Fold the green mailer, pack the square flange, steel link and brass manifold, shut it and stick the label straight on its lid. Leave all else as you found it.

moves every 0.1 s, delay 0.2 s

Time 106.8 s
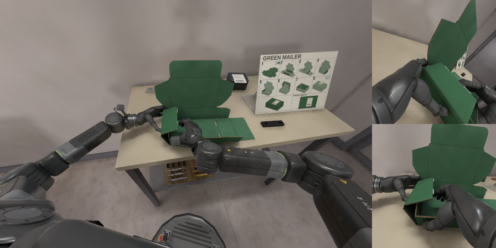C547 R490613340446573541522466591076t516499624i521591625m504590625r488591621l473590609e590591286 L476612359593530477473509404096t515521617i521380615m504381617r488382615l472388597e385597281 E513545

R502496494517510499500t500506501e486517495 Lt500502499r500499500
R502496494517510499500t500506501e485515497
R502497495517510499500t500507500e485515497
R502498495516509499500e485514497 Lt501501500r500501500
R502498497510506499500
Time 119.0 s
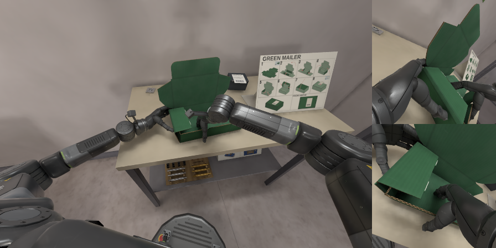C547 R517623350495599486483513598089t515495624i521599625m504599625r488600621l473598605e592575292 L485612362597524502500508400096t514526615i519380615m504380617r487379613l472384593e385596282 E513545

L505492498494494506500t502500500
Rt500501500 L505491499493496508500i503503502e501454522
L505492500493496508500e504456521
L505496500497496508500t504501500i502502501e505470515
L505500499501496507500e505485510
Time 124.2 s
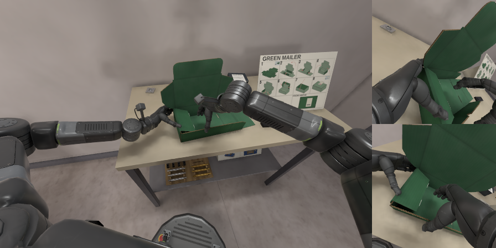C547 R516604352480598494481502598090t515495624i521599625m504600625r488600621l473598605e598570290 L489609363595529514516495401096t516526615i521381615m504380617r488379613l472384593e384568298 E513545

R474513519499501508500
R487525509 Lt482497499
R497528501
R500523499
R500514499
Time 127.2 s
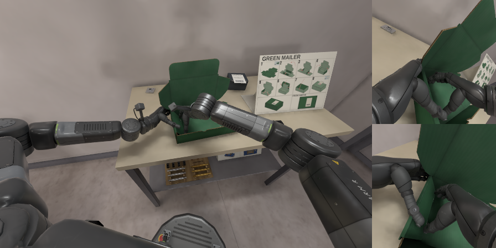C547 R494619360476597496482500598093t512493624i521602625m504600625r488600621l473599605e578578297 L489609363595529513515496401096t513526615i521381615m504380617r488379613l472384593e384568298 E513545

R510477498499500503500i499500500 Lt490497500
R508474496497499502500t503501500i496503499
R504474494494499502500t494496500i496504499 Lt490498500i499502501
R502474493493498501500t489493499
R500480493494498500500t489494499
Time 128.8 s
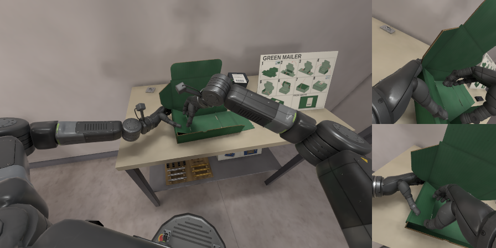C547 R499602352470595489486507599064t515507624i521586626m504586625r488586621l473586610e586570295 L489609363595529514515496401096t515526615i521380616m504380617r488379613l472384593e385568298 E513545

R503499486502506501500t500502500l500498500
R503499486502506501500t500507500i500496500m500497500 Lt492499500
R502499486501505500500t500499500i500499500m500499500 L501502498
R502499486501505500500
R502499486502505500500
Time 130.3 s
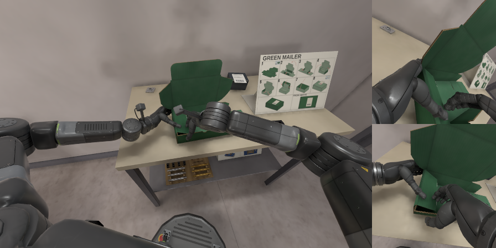C547 R500611341467595499503503600055t515512624i521581626m504582625r488583621l473584609e591577292 L489609363595529514515497401096t515527615i521380615m504380617r488379613l472384593e384568298 E513545

R498503510490498500500
R498505506487496500500 Lt493498500i501500501
R497507501485494499500t501504500i500501500 Lt493498499
R495508498485491498500i500498500m500499500r500495500l500496500
R494508496487490498500t501510500i500495500m500498500r500493500l500494500
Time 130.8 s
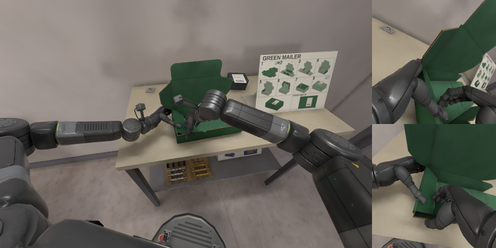C547 R499614345467592479499522598059t514507624i521581625m504582625r488583621l473584609e586576294 L489609363595529514515497401096t515526615i521380615m504380617r488379613l472384593e384568298 E513545

R495508495491492499500t502516499i501492499m500497499 Lt492501499i500501500
Rt502518499i501491500m500497500 Lt492502499
Rt501516499 Lt492502499
R496505496t501512499i502494500m500500501 Li500501500
Rt501508500i502495500m500501500
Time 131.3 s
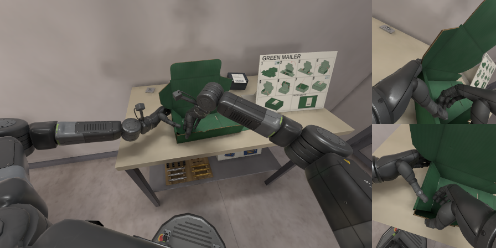C547 R498615344472589465491534594055t515510624i519581625m504579625r488576621l472579609e581575296 L489609363595529513515496401096t515526614i521380615m504380617r488379613l472384593e384568298 E513545

R497504497501501500500t501505500i502497500m500502500
R500501497506505500500t501504501i502498501m500502500 Lt493499500
R502499499509506500500t501503500m500502500e509499497
R502498500508505500500t501502500i502500500
R502498502506503500500 Lt492498501
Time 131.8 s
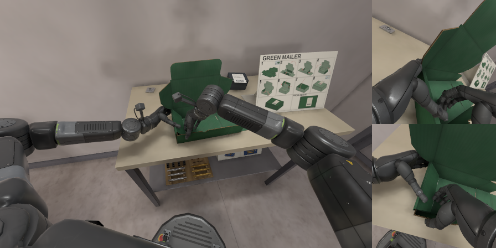C547 R499615344471591472496528596055t515510624i519579625m504580625r488576621l472579609e582575296 L489609363595529513515496401096t515527614i521381615m504380617r488379613l472384593e384568298 E513545

R501499504t501501500
R500500504501499500500
R499500504501498500500i500501500 Lt493498500i499500501
R498501503499497500500t500505500
R497503501497495500500t501507500i500499500
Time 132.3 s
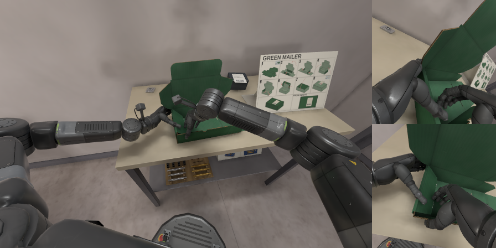C547 R499615345471593479498521598058t515507624i521579625m504581625r488576621l472579609e584575295 L489609363595530513515497401096t514527615i521381615m504380617r488379613l472384593e384568298 E513545

R497504500495493500500t501508500m500499500
R496505500495492500500
R496504500496494500500t501505500 Lt493499500i501501500
Rt501503500
Ri500501500m500501500
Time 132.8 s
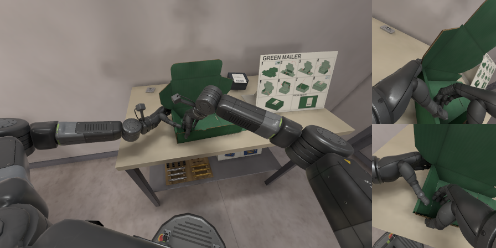C547 R497616346473592470488528595055t514510624i521579625m504581625r488576621l472579609e582575296 L489609363595530514515497401096t515526615i520380616m504380617r488379613l472384593e384568298 E513545

Rt501502500
Rt501501500 Li500499500
R500500499500499500500 Lt494500500
R499500499499495500500t501501501
R497500499499491499500
R496501499499489499500 Li500501500
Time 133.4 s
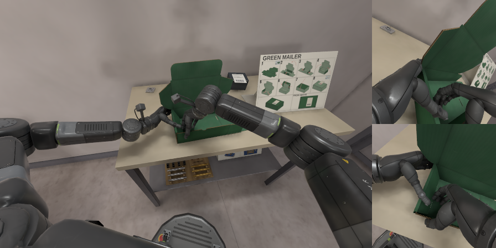C547 R497617345474591468486529595057t514508624i521579625m504582625r488576621l472579609e581575296 L489609363595529514515497401096t515526615i521380616m504380617r488379613l472384593e384568298 E513545

R495500499499488499500t501506500i500499500
R495500499499488499500t501511500i500496500m500498500
R494500498501488499500t501516499i500494500m500497499 Li500500499
R494500498502487499500t501513500
R495499498502488499500t501509500m500498500r500498500l500497500
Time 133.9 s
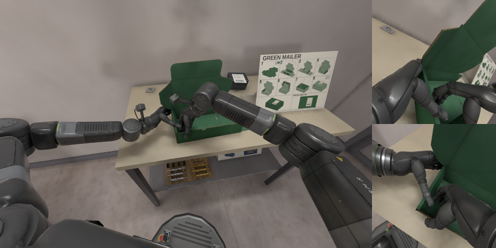C547 R495617345483591462468531589054t514510624i520578625m504580625r488576621l472579609e577575298 L489609363595529514516497401096t515526615i521381616m504380617r488379613l472384593e384568298 E513545

R496499499501492500500t501505500i501500500
Rt501503500i501501500m500500501
Rt501502500i501502500m500501500 Li499500501
Rt500502500
Rt500501500 Lt495500500
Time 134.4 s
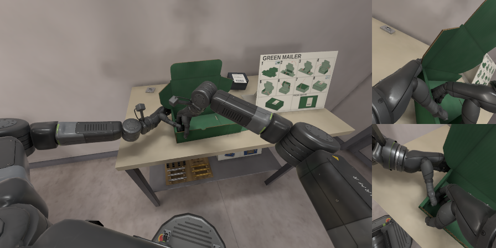C547 R494617345489592462456530585050t515512624i520575625m504579625r488574621l472576609e575575298 L489609363595529514515497401096t515526615i521380615m504380617r488379613l472384593e384568298 E513545

Ri501503500m500501500
R497500499t500501500
R495500499e496496502 Li501501501
R494500498i501504501e495496502
R495500498 L502502497
L503503497t496499499
L503505497
Rt500502500 L504506497
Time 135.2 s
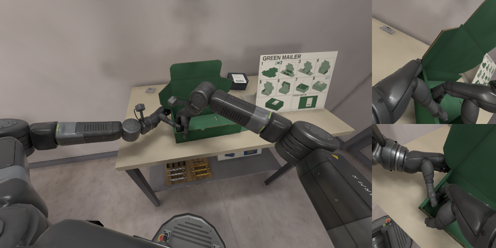C547 R493617345489592462457530585052t515510624i519573625m504580625r488574621l472576609e575574298 L489609363595529514515497401096t514527615i521380616m504380617r488379613l472384593e384569298 E513545

L503506497i500501500
hold
hold
Lt492500500
Li500499500
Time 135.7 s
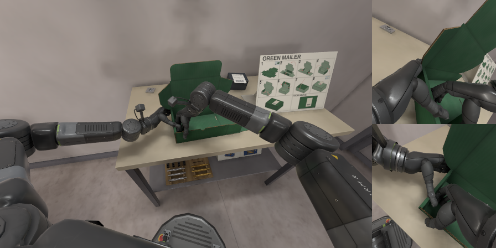C547 R493617345489592462457530585052t515509624i519573625m504580625r488574621l472576609e574574299 L489610364595529513515496401096t517526615i521381616m504380617r488379613l472384593e384569298 E513545

L502503497502500500500
R499500498500503500500 L497498497499505500500t490500500i499500500
R501499498500506500500 L491493496497510499500
R502499499500505500500 L490493496500510499500t491500499i500500499
L491499496504508501500
L496502496506507501500t496500499
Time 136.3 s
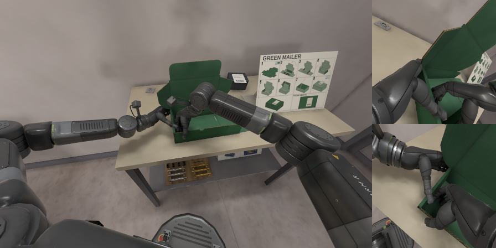C547 R493617344486592463461530587053t515510624i520576625m504580625r488574621l472576609e575574298 L486609362596529503505492400096t512526615i520380616m504380617r488379613l472384593e382568295 E513545

L496503497507506501500t495501499
L495507498510504502500i500501501
L495512499516502503500
L498516499520500504500t486502498
L500520499522499504500t482503498i501501501
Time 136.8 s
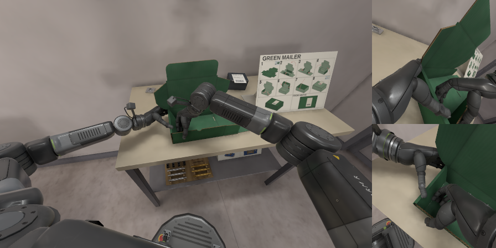C547 R493617345486592463462529588053t515510624i521577625m504580625r488574621l472576609e575574298 L483610362595530497496504400096t524525615i521379615m504380617r488379613l472384593e380581288 E513545

R500500500 L502520499520498504500t474503498i501501501
R499500501500498500500i500504500m500502500r500508500l500509500 L504519498514497504500t466503499
R498501501500496500500 L508516498510497504500t457505499
R497501501500495500500t500502501 L512514499509498503500t452506498
R497501501499496500500i501503500 L514512499t450507498
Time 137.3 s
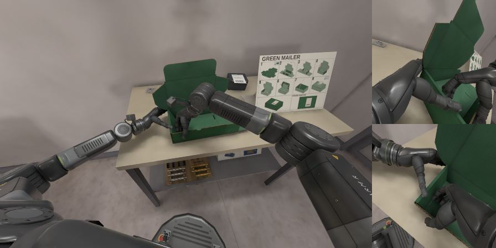C546 R492617345487592463461529587055t515510624i521579625m504581625r488578622l472581610e575574300 L481613364594533508500523403096t549523612i522381616m504380617r488379613l472384593e383597281 E513545

R496501501499496500500t500504500 L514511498509501502500
R495501500 Lt447507498
Rt500505500i502504500 Lt448507498i499500500
R496501500499498501500
R496501500t500505500i503505500 Lt449507498
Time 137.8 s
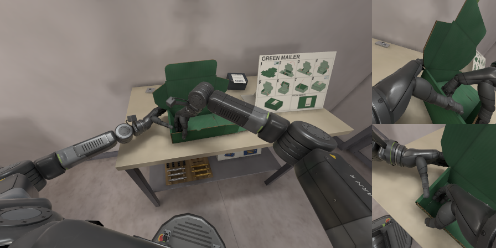C546 R491617345489592463456529585055t515510624i519580625m504581625r488582621l472585609e573574300 L481613364594533511504522403096t551527610i521381616m504380617r488379613l472384593e382594282 E513545

Lt449508497
Ri504505501 Lt449509497
Lt449509496i501500500
Lt446507495
R497502501t498504500i504505500 L515515493506505503500t447507494
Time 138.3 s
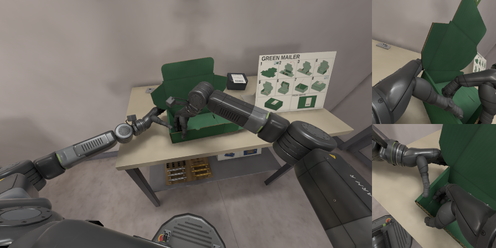C546 R491617345489592463456529585055t516512624i520581625m504581625r488582621l472585609e573574300 L480612365594532514506524403096t548531608i520380616m504380617r488379613l472384593e382593282 E513545

R499502501499503501500 L515510492500505502500
R502502502499508502500i504505500 L513505492493505501500
R503501502499508502500t497503500 L511500492489504500500t452506493
R503501502499506501500 L508495493489504500500
R503501502499504500500 L504491494490505499500t466507490
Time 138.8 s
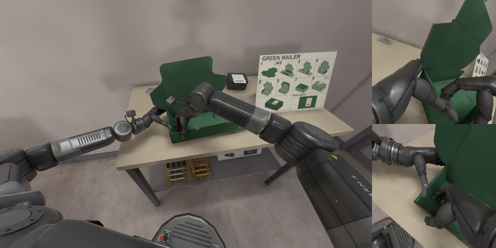C546 R492617345486592463462529588054t516513624i523582625m504581625r488582621l472585609e574574299 L481611364594532509506510401096t533533611i521380616m504380617r488379613l472384593e380584286 E513545

Rt497503500i498499500 L499490496491506499500t475507490
R502499500i497497500 L495493497495511499500t487508491
Ri498496500 L493496499500516499500t492507492
Ri499497500 L493502500505516500500t502502499
Ri499498500 L493504500510514499500t509496505i500501500e507533493
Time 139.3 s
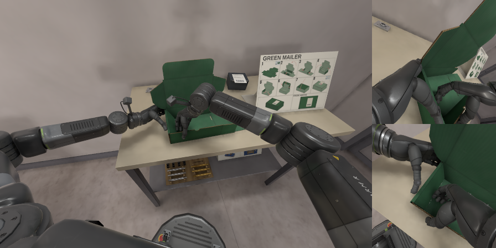C547 R493617345484592463466530589055t514513624i522584625m504581625r488582621l472585609e576574298 L480608362595530493495491401096t502534608i521380615m504380617r488379613l472384593e379571289 E513545

Rt500501500 L495507500515510499500t511493507e509537491
L498511499518505499500t509493505e510539487
L501511498518500499500t505496502e510537485
Rt500501500 L503511498517497499500e510535483
Rt501501500 L503507498511497500500e507523488
